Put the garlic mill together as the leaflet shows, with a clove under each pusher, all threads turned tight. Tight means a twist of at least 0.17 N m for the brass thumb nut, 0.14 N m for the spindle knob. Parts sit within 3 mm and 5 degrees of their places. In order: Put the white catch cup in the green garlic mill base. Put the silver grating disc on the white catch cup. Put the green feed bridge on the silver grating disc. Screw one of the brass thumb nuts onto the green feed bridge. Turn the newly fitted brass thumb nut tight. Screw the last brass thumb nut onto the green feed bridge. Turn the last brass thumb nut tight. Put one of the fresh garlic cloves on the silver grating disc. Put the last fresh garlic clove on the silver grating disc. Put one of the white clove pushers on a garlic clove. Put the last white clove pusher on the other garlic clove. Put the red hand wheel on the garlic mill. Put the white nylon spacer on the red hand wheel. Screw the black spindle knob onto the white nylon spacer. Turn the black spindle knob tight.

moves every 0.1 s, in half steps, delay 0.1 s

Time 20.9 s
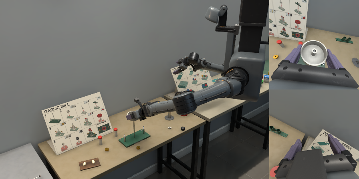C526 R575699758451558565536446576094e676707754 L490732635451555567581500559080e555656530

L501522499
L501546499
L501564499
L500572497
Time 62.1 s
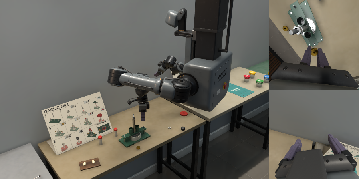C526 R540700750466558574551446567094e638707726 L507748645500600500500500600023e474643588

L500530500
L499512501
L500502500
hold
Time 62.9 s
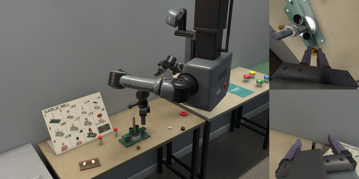C526 R540699750466558574551446567094e638707726 L507754645500600500500500600023e474648590

L500522503
L501526501
L500522503
L499518501499500499500
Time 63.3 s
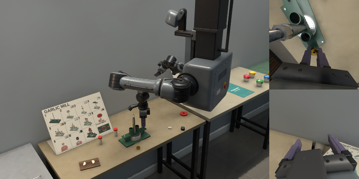C526 R540699750466558574551446567094e638707726 L507758645500600500500500600023e474651591

L500516500
hold
L500502500
hold
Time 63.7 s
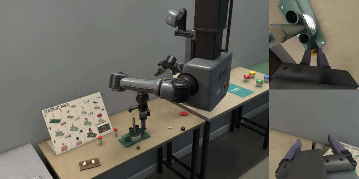C526 R540699750466558574551446567094e638707726 L507761645500600500500500600023e474653592

hold
L500508500
L499514499501504501500
L501510499501522501500
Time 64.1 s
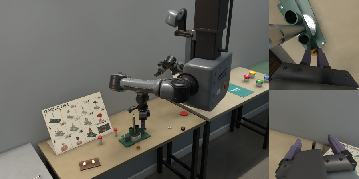C526 R540699750466558574551446567094e638707726 L507762645500600500501500600023e474654592

L501504499499546501500
L501504499500574500500e505480512
Re501496501 L501504499500594500500
L500504497499602501500
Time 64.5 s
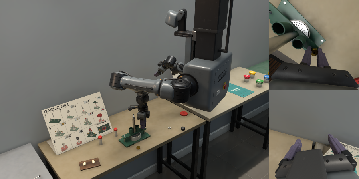C526 R540700750466558574551446567094e638708726 L507763645500600500542500591022e475652593

L500504497499604501500
L500504497500604500500e501500501
L500504497500602500500
L500504497499602501500e501504504
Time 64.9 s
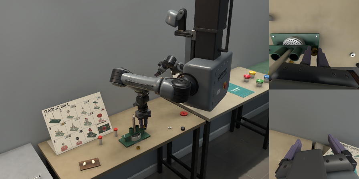C526 R540700751466558574551446567094e638707726 L507763645500600500594500534022e476647596

Re501494501 L500504497499604501500
L500504497500604500500e500504500
Re496508498 L500504497500604500500e500506500
L500504497499602501500e499508499
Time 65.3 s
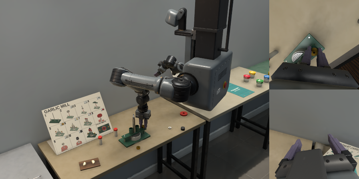C526 R540699751466558574551446567094e638706726 L507763645500600500590500457022e476647596

L500504497499602501500
L500504497499604501500e500502500
Re499502501 L499504499499604501500
L499504499500602500500e504492507
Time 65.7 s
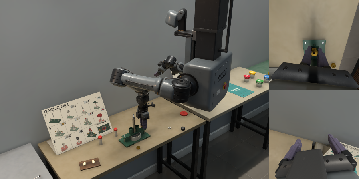C526 R540700751466558574551446567094e638707726 L507763645500600500534500406022e476647596

L499504499500596500500
L499504499499560501500
hold
hold
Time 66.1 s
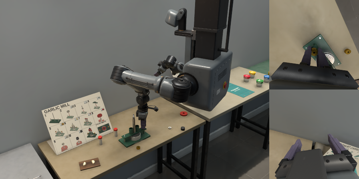C526 R540700751466558574551446567094e638706726 L507763645500600500479500402022e477645598

L499504499500500500500
hold
hold
L500500500
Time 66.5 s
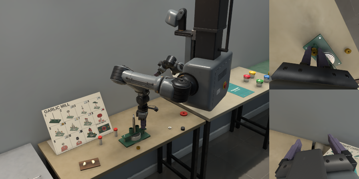C526 R540699751466558574551446567094e638706726 L507763645500600500478500402022e477645598

hold
hold
hold
L500500500500500500510
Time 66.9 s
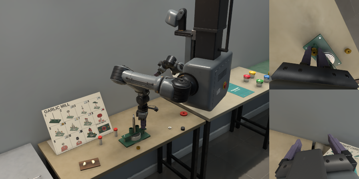C526 R540699750466558574551446567094e638706726 L507763645500600500478500402022e477645598

L500500500500500500509
hold
hold
hold
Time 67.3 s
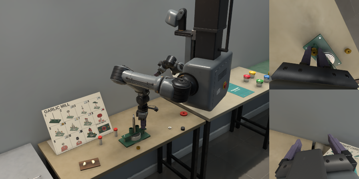C526 R540699750465558574551446567094e638706726 L507763645500600500478500402030e477645598

hold
L500500500500498500500
L499502499500472500500
L497506497500438500500
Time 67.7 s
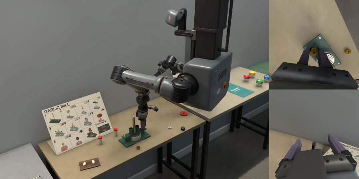C526 R540699750466558574551446567094e638706726 L507763645500600500482500402031e477645598

L499504499500410500500
L500502500500394500500
L500500500500390500500
L501500499500388500500
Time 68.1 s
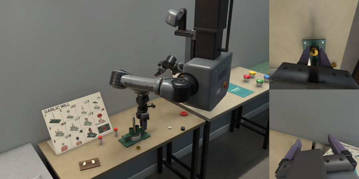C526 R540699750466558574551446567094e638706726 L507763645500600500550500413031e475650594

L500502500500386500500e496528490
L500502500500386500500
L500500500501388501500
L500500500500388500500
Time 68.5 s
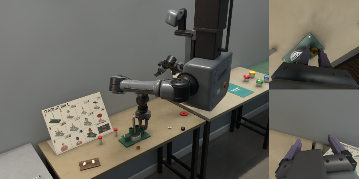C526 R540699750465558574551446567094e638706726 L507764645500600500600500493031e474658590

L500500500500388500500
L499500501500386500500e500520494
L500500500500386500500
L500500500500388500500
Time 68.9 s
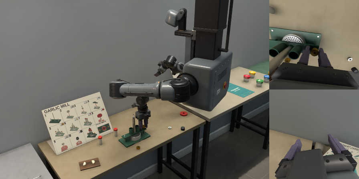C526 R540700750466558574551446567094e638706726 L507763645500600500577500564031e474662588

L501500499500388500500e500506497
L500500500500390500500e501496504
L500500500500426500500
L500500500500472500500
